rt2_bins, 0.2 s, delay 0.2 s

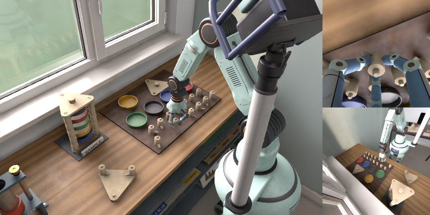R 409 -35 67, 1 -1 -100, 77 63 0, 23, tips 0 -20 146, 17 11 146, -17 10 146. Base. Camera -195 761 1041, 50 -56 -66, -74 -67 2

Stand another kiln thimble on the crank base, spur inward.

0 125 151 142 127 128 153 239 128 128 128 128 128 128 128 128 128 128 128 128
